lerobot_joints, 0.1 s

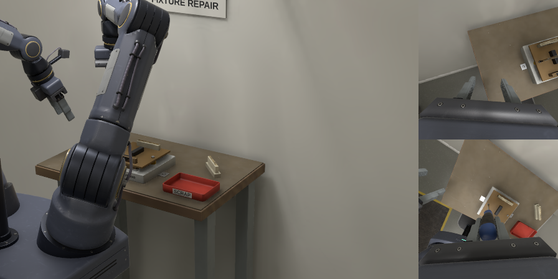R joints -27 45 21 67 -29 86 -166, 475 56 210, 0 0 -100, 58 -81 0, 29. L joints 37 12 36 116 -29 33 -7, 462 244 121, 40 -15 -90, -37 -93 -1, 58. Torso joints 490. Base. Camera -914 -1062 769, 80 48 -37, 52 -86 0
{"right_j1.pos": -26.6, "right_j2.pos": 44.7, "right_j3.pos": 21.5, "right_j4.pos": 66.6, "right_j5.pos": -29.2, "right_j6.pos": 86.5, "right_j7.pos": -165.8, "right_grip.pos": 26, "left_j1.pos": 36.7, "left_j2.pos": 12.2, "left_j3.pos": 36.0, "left_j4.pos": 115.5, "left_j5.pos": -29.1, "left_j6.pos": 33.3, "left_j7.pos": -7.5, "left_grip.pos": 52, "t1.pos": 490.0, "forward.pos": 0.0, "left.pos": 0.0, "turn_left.pos": 0.0}

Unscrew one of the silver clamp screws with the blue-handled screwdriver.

{"right_j1.pos": -27.2, "right_j2.pos": 44.5, "right_j3.pos": 21.3, "right_j4.pos": 65.4, "right_j5.pos": -28.9, "right_j6.pos": 87.8, "right_j7.pos": -164.6, "right_grip.pos": 0, "left_j1.pos": 36.7, "left_j2.pos": 12.2, "left_j3.pos": 36.0, "left_j4.pos": 115.6, "left_j5.pos": -29.1, "left_j6.pos": 33.3, "left_j7.pos": -7.5, "left_grip.pos": 52, "t1.pos": 489.8, "forward.pos": -0.1, "left.pos": 0.0, "turn_left.pos": 0.0}
